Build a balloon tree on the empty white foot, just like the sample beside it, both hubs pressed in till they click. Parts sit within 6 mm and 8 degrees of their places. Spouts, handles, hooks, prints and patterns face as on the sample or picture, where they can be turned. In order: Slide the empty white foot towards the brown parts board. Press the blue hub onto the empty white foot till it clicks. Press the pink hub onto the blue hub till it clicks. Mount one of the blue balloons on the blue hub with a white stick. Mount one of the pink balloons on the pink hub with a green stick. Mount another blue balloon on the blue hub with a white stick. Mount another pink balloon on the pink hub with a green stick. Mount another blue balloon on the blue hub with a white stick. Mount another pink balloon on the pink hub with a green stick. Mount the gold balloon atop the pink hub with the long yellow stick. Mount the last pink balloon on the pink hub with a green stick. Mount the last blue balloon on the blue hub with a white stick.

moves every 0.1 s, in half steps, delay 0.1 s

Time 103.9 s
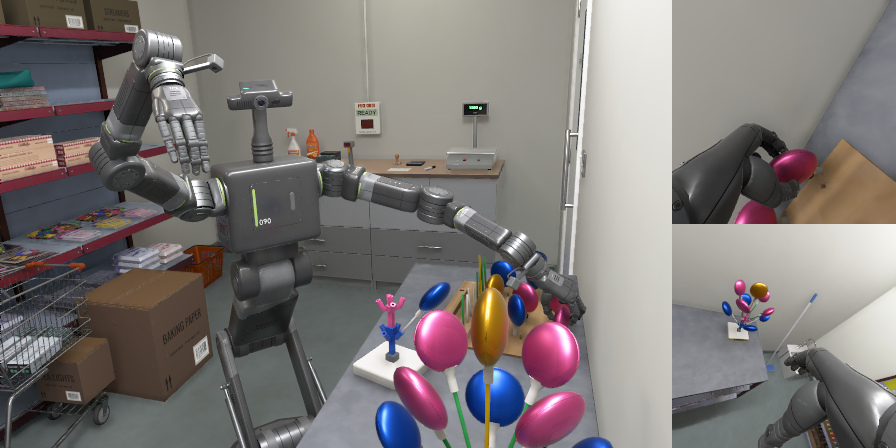C516 R435536484500600501548501412096t515488623i521606624m504606625r487607622l472604602e377543537 L639664564519594528418500558034t516477625i521427626m504428626r490460566l479461560e568600630

Lt502484497i500508499m500509498
Lt501482497i500508499m500509497
Lt501482497i500509499
Lt500482497i500510498
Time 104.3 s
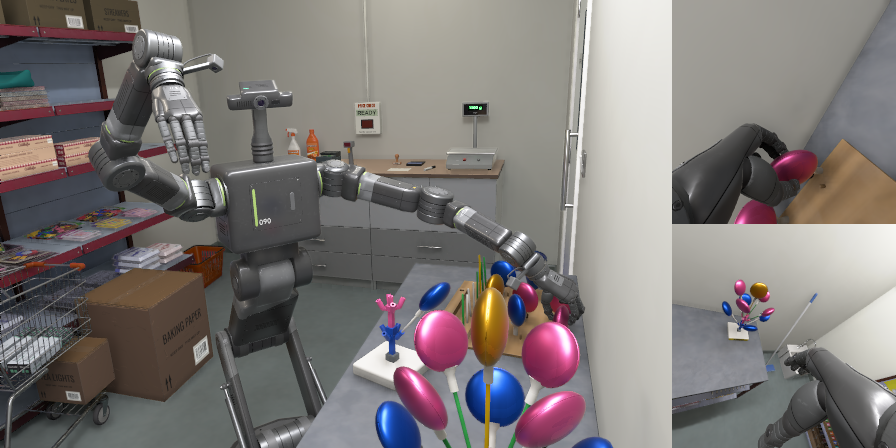C516 R435536484500600501548501412096t515488623i521606624m504606625r487607622l472604602e377543537 L639664564519594528418500558030t517475625i521430626m504431626r490460566l479461560e568600630

hold
hold
hold
L498486502
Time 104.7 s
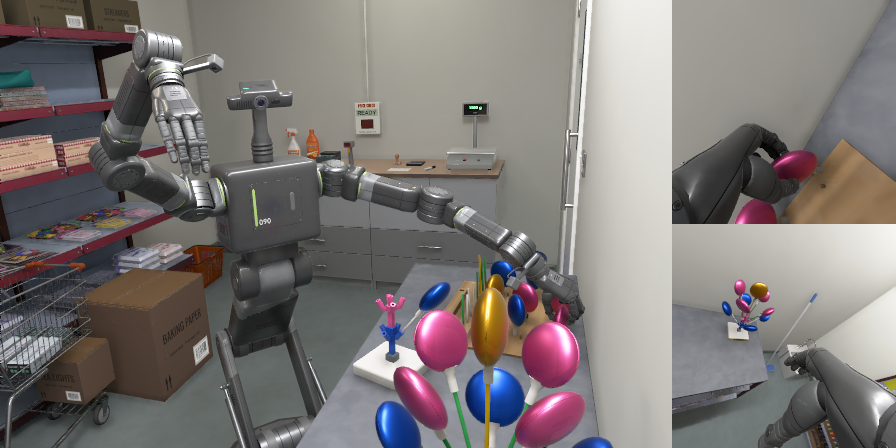C516 R435536484500600501548501412096t515488623i521606624m504606625r487607622l472604602e377543537 L639664564519594528418500558028t516474626i521431626m504432626r490460566l479461560e568600630

L496470502
L492444504
L482426507
L463414514
